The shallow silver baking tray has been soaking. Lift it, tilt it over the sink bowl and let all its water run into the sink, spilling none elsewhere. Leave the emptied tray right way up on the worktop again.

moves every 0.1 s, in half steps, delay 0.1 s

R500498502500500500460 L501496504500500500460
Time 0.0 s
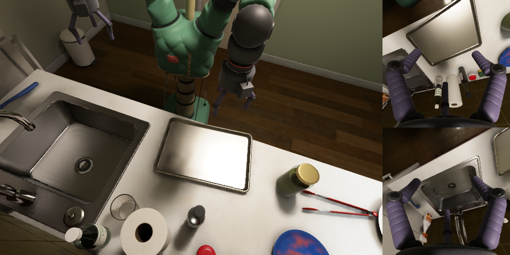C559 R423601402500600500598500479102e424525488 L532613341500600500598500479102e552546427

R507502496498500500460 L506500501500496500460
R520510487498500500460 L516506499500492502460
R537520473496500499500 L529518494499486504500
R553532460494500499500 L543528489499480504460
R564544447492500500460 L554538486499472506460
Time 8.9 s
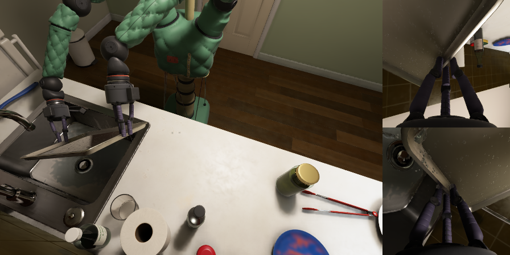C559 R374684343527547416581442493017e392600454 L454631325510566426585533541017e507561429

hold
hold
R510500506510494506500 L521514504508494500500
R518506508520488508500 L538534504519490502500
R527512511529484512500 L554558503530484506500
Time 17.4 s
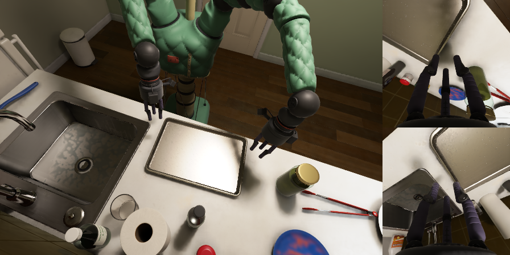C559 R470658361502596473597491476034e445551448 L570657325482598488570521568034e573572416

done
